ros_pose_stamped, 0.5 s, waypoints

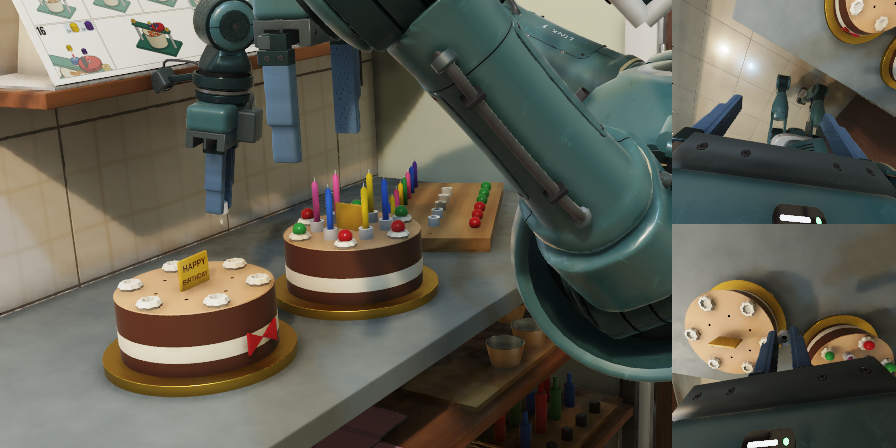R 567 -101 150, 13 2 -99, 17 -99 0, 17. L 307 173 287, 0 0 -100, 0 -100 0, 110. Base. Camera -16 891 427, 39 -88 -27, -92 -38 -6
right_pose: {position: {x: 0.5666, y: -0.1014, z: 0.1501}, orientation: {x: -0.994, y: -0.084, z: -0.068, w: 0.005}}
right_gripper: {position: 0.0172}
left_pose: {position: {x: 0.3072, y: 0.1727, z: 0.2874}, orientation: {x: -1.000, y: 0.000, z: 0.000, w: 0.000}}
left_gripper: {position: 0.1100}
base: {forward: 0.0000, left: 0.0000, turn_left: 0.000}

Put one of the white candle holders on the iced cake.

right_pose: {position: {x: 0.5857, y: -0.0068, z: 0.1261}, orientation: {x: -0.994, y: -0.081, z: -0.072, w: 0.006}}
right_gripper: {position: 0.0135}
left_pose: {position: {x: 0.3073, y: 0.1727, z: 0.2874}, orientation: {x: -1.000, y: 0.000, z: 0.000, w: 0.000}}
base: {forward: -0.0001, left: -0.0001, turn_left: 0.000}
